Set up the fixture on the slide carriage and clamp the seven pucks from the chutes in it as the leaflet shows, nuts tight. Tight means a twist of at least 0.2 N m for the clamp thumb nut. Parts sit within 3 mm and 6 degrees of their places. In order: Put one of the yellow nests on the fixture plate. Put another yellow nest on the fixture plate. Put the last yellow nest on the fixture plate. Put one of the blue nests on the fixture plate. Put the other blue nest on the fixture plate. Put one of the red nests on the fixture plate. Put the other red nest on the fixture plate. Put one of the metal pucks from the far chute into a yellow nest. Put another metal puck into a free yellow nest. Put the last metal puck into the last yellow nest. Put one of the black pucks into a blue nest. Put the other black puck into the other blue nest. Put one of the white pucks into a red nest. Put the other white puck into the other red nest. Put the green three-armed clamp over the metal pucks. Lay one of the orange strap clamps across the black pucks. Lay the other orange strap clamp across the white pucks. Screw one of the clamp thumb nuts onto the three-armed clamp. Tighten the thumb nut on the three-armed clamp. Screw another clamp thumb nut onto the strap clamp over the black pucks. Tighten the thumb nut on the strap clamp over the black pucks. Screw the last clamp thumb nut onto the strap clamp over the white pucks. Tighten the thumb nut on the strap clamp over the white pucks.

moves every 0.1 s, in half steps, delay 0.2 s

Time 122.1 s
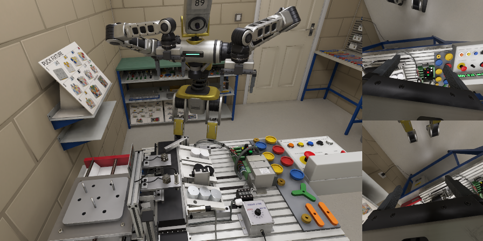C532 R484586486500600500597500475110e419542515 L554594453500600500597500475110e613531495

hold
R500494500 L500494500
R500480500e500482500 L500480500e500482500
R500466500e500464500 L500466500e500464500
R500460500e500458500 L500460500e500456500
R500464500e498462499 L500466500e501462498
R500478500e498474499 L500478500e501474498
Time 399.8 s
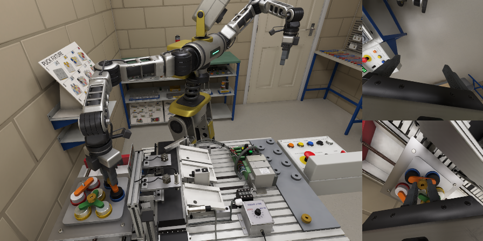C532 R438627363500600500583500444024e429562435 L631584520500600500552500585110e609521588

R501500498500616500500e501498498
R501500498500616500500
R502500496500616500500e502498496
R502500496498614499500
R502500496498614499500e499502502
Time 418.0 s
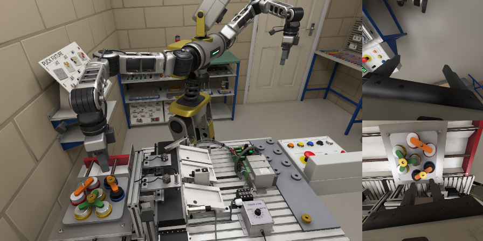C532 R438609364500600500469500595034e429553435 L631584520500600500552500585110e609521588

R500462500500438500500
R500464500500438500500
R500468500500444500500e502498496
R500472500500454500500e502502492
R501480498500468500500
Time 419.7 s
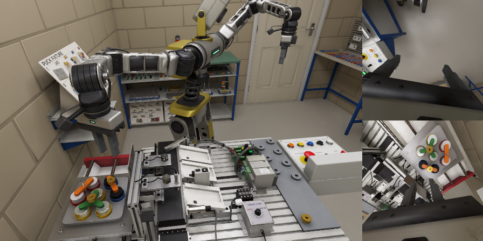C532 R448595359500600500407500537034e436552429 L631584527500600500547500588110e604521593

B500500570
R500500500 B500500568
B500500562
B500500553
B500500542
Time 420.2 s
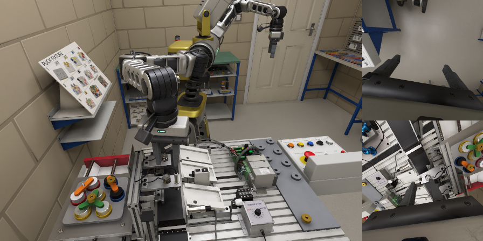C532 R491595347500600500401500513034e461551412 L626584556500600500524500597110e583521614

B500500528
R498500499 B500500512
R496500500 L501500498
hold
hold
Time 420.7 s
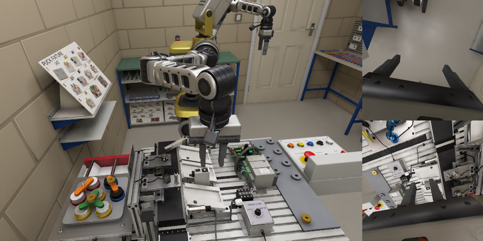C532 R515595346500600500400500499034e476551406 L620584571500600500510500600110e569521622

hold
R509504504500494500500
R521508508500486500500
R542514514500472500500
R563520517500460500500
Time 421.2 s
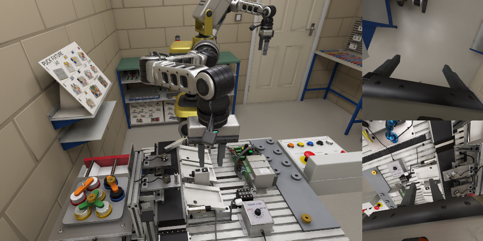C532 R514595346500600500400500498034e476552406 L620584570500600500510500599110e570521622

R578526518500448500500
R587530518500440500500
R592528511500438500500e547516467
R593526505500440500500e554518466
R594526499501440498500e564520464
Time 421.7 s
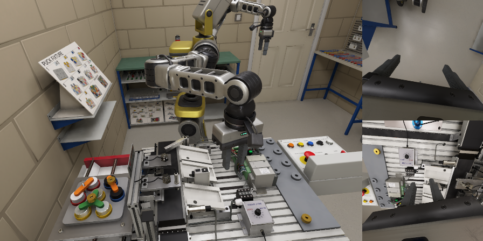C532 R532601350500600500409500458034e481553401 L620584570500600500510500599110e570521622

R595524492500438500500
R596522486500438500500
R594522481500438500500
R593520474501440498500
R592522467499440497500
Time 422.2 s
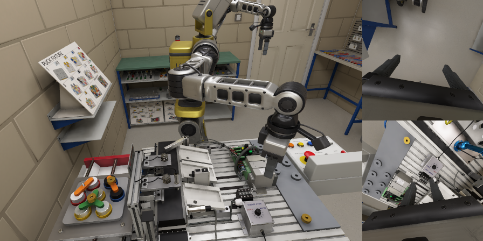C532 R555607350499600500443500418034e500558392 L620584570500600500510500599110e570521622

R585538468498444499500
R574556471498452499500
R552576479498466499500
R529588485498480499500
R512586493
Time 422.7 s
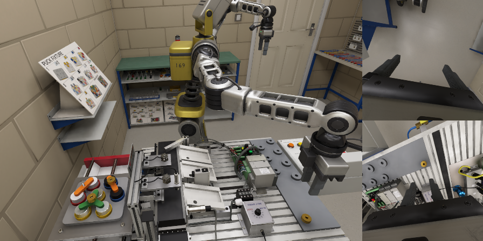C532 R582617342500600501499501400034e527567389 L620584570500600500510500599110e570521622

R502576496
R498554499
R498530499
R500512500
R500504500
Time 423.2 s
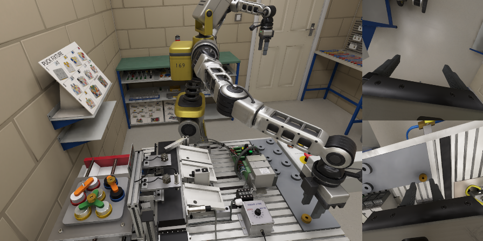C532 R586638340500600501508501400034e535573390 L620584570500600500510500599110e570521622

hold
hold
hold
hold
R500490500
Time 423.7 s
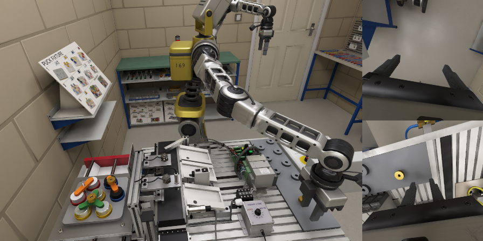C532 R586640340500600500508500400034e535574390 L620584570500600500510500599110e570521622

R501480503
R506472514
R510472529499500502500
R514496540
R516522541
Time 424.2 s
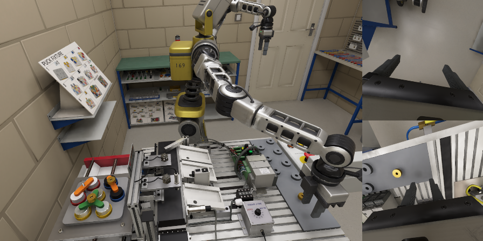C532 R586636341500600500508500400034e533572390 L620584570500600500510500599110e570521622

R511530528
R504522511
R499512502
hold
hold
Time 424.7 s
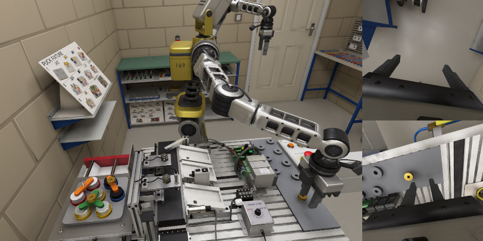C532 R589639349499600500508500400034e531572389 L620584570500600500510500599110e570521622

hold
hold
R502490501
R503480504
R506472516
R510472529
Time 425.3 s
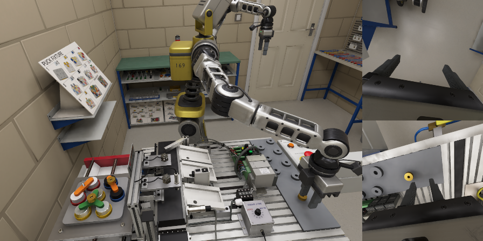C532 R589639349500600500508500400034e530572389 L620584570500600500510500599110e570521622

R516494541
R515520543
R509530527
R504524511
R501514503
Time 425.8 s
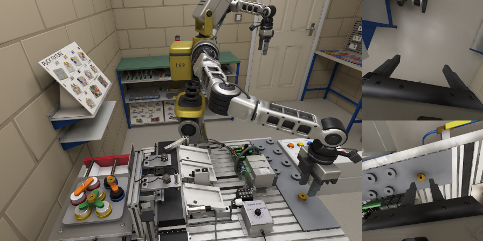C532 R592638358499600500508500400034e528571389 L620584570500600500510500599110e570521622

hold
hold
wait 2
R500508500
R499518502
R499528502
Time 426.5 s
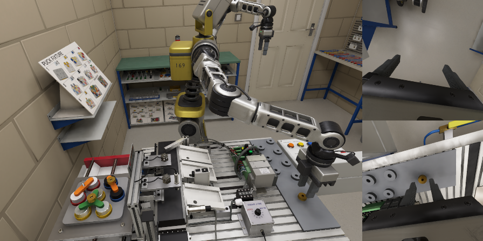C532 R592640359500600500508500400034e529571389 L620584570500600500510500599110e570521622

R500532500
R500528500
R500520500
R500510500
hold
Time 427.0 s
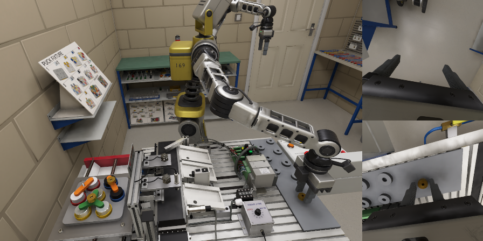C532 R592647359499600500508500400034e530573390 L620584570500600500510500599110e570521622

hold
R500500500500498500482
hold
hold
hold
hold
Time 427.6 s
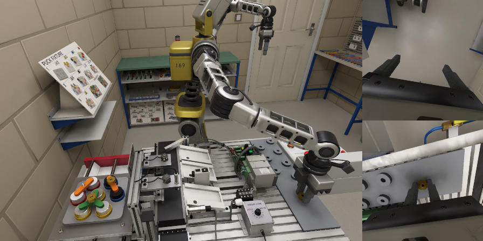C532 R592648359499600500509500400025e530574390 L620584570500600500510500599110e570521622

hold
R500488500
R500474500
R500452500500498500500
R500432500500490500500
R500420500500470500500
R500418500500450500500
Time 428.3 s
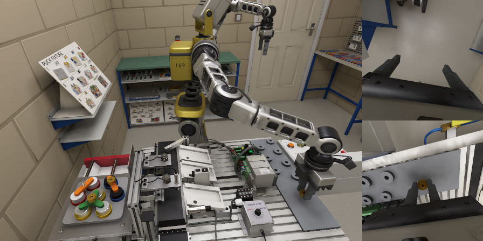C532 R592643359500600500509500400025e529572389 L620584570500600500510500599110e570521622

R500422500500440500500
R500424500500436500500
R500424500500436500500
R500426500502438501500
R500426500500438500500
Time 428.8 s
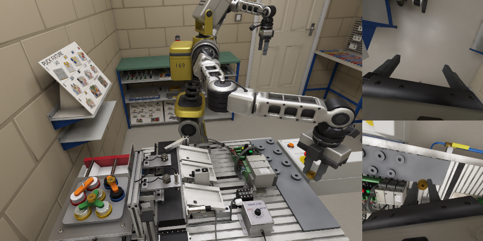C532 R592621359500600499552499415025e526568389 L620584570500600500510500599110e570521622

R500428500500438500500
R500434500499444502500e515486501 Le500500500
R502444501499452502500
R500460500500466500500
R500478500500480500500
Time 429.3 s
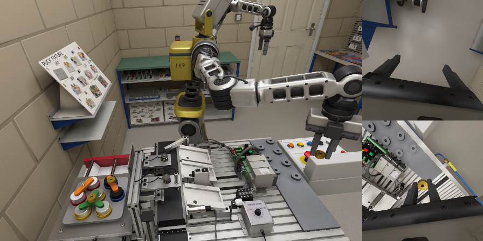C532 R592601359500600500590500457025e529565389 L620584570500600500510500599110e570521622

R500490500500490500500
hold
hold
B500500499
B500500491
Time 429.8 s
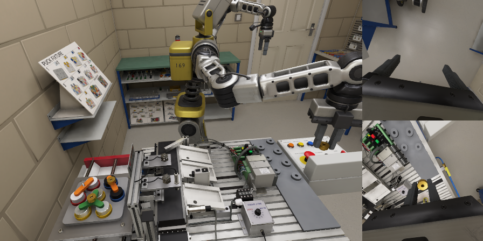C532 R592595359500600500597500474025e531564389 L620584570500600500510500599110e570521622

B500500478
R498500499 B500500462
R496500498 L499500497 B500500449
R496500498 B500500439
L501500498 B500500433
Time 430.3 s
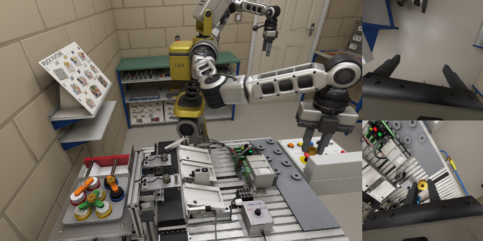C532 R582595355500600500595500468025e523564388 L623584564500600500516500599110e576521618

R498500499 L501500498 B500500430
R498500499500502500500 B500500432
B500500438
B500500447
R502498501 B500500459
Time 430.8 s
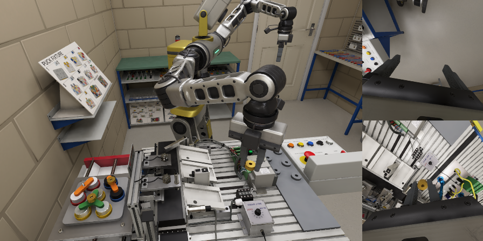C532 R534595342500600500582500443025e489564391 L631584532500600500543500590110e599521599

R504498502 L501500503 B500500474
B500500490
R504500500500498500500 L501500503
R504500500 L501500503
hold
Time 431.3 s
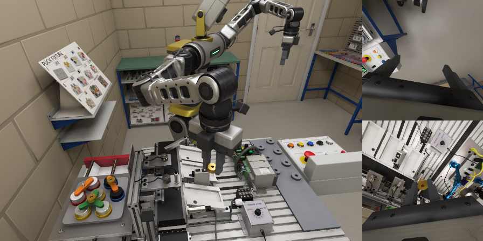C532 R515595341500600500575500434025e472564395 L631584520500600500552500585110e609521587

hold
R490500506
R476498513500498500500
R456496523
R435496533500496500500
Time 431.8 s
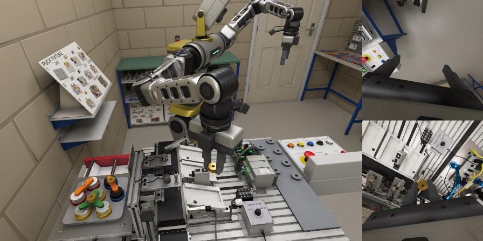C532 R514595342500600500576500435025e472564395 L632584520500600500552500585110e609521588

R416496537500496500500
R405498536502496501500
R399498529503494499500
R396498523503494499500
R395500516500496500500
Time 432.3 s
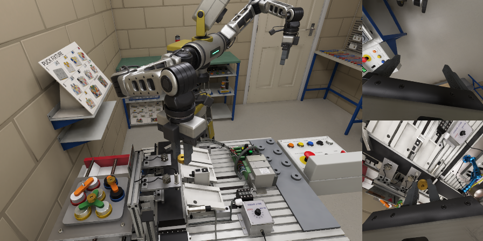C532 R493594351500600499578500438025e454561405 L631584520500600500552500585110e609521588

R395500509500496500500e453478551
R395502507500494500500e462472546
R395504507501494503500e469474545
R395510509499496502500e473490538
R396514512500496500500
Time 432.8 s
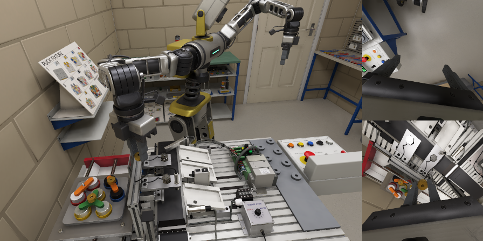C532 R464595354501600500582499442025e439555419 L632584520500600500552500585110e609521588

R396520514500494500500
R399526516
R403532517499496502500
R405538518499494502500
R412552517500494500500e489524514
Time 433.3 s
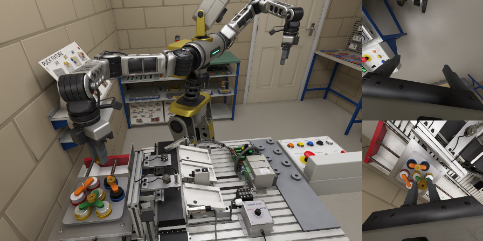C532 R436600358501600500584499446025e433554429 L632584520500600500552500585110e609521588

R424564514500496500500
R449572509
R471572506
R488554503
R497532501
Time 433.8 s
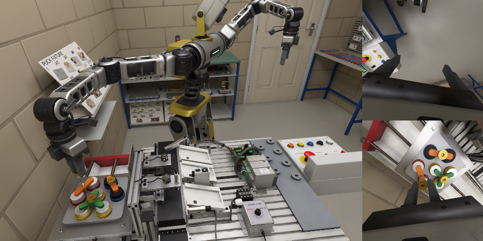C532 R416617362501600500586500449025e430560433 L631584520500600500552500585110e609521588

R502514501
R503504499
hold
hold
hold
hold
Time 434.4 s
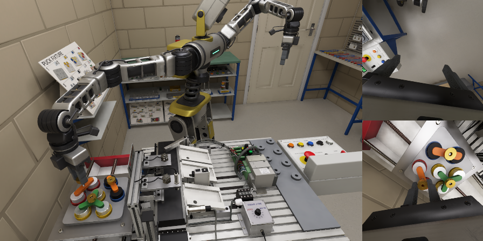C532 R415623362500600500586500449025e430562432 L632584520500600500552500585110e609521588

R500504500500498500500
R500510500
R501512498
R501512498
R500512500
R498514499
hold
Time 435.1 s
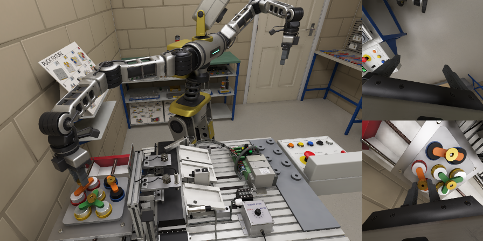C532 R416625362500600500586500450025e430563432 L632584520500600500552500585110e609521588

hold
R499504497
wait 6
R499504497500548500500e499506502
R499504497500596500500
R499504497500614500500
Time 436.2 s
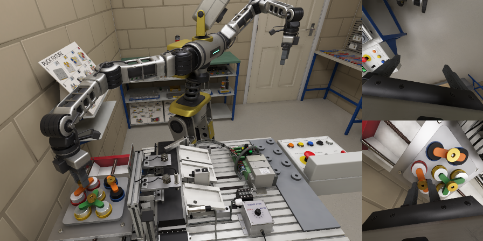C532 R416627362500600500586500450025e430564432 L632584520500600500552500585110e609521588

R498504499500616500500e499498502
R498504499500616500500
R498504499500616500500
R498504499502614501500e501502498
R498504499502614501500
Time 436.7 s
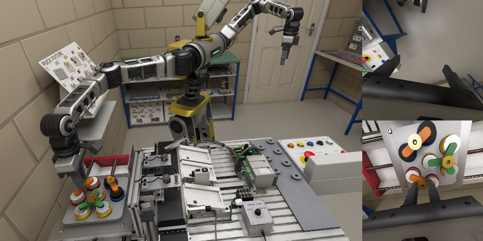C532 R416627362501600500505500400025e430563432 L632584520500600500552500585110e609521588

R498504499500616500500
R498504499500616500500
R498504499500616500500e500496500
R498504499500616500500
R498504499500616500500e500498500
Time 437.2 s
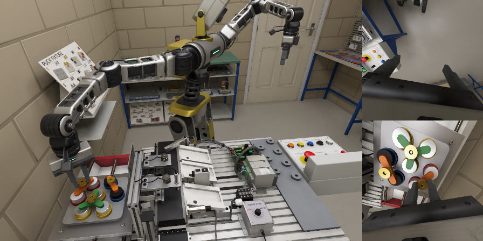C532 R416627362500600500414500448025e430562432 L632584520500600500552500585110e609521588

R498504499500616500500
R498502499500616500500
R498502499500616500500e500498496
R498502499500614500500
R498502499500614500500
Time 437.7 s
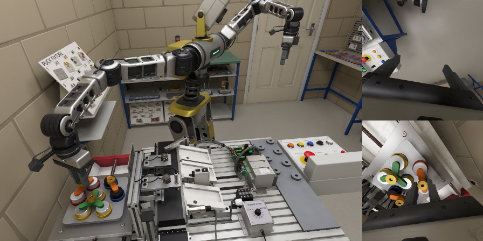C532 R416627362500600500414500552025e430560432 L632584520500600500552500585110e608521588

R498502499500614500500e501496498
R499502497500614500500
R499502497501614498500
R499502497500614500500e503494499
R499502497500616500500
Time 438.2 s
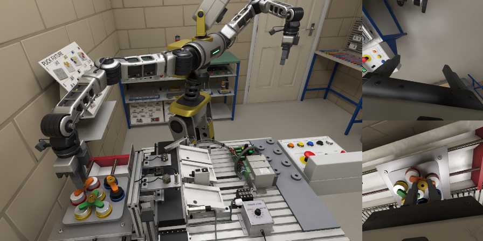C532 R416627362500600500505500600025e431559431 L632584520500600500552500585110e609521588

R499502497500616500500
R499502497500614500500e504490497
R499502497500606500510
R499502497500566500508
hold
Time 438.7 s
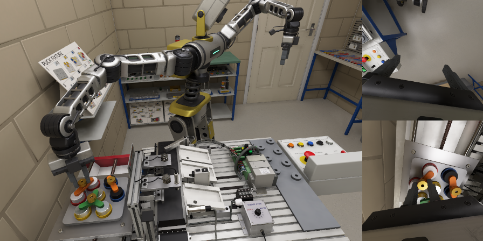C532 R416627362500600500591500542025e431556431 L632584520500600500552500585110e609521588

R500500500500504500500
R502500501500492500500
R500500500500450500500e497510501
R500500500500408500500
R500500500500390500500
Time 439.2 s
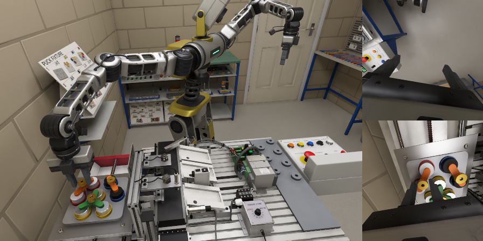C532 R416627362500600500599500516033e432555430 L632584520500600500552500585110e609521588

R499500502500386500500e496512503
R500500500500384500500
R500500500500384500500
R500500500500384500500e498512504
R500500500500384500500
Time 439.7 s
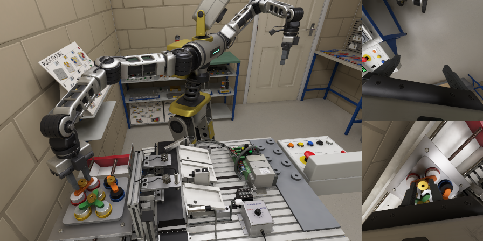C532 R416627362500600500541500591033e431558431 L632584520500600500552500585110e609521588

R500500500500386500500
R500500500500386500500
R500500500498384499500e497506505
R500500500498384499500
R500500500500384500500e499508502
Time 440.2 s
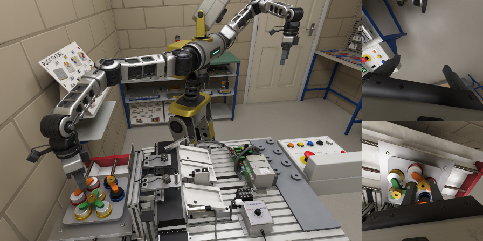C532 R416627362500600500438500579033e431560431 L632584520500600500552500585110e608521588

R500500500500384500500
R500500500500386500500
R500500500500386500500e499510502
R500500500500384500500
R498500499500384500500
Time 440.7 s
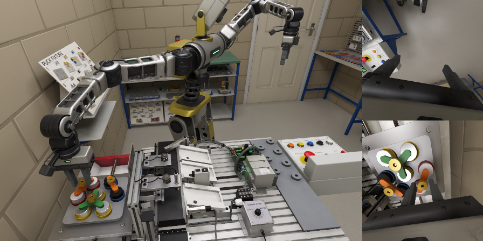C532 R416627362500600500402500481033e430562432 L632584520500600500552500585110e609521588

R499500502500386500500
R500500500500386500500e499506502
R500500500500384500500
R500500500500384500500
R500500500500384500500e499504502
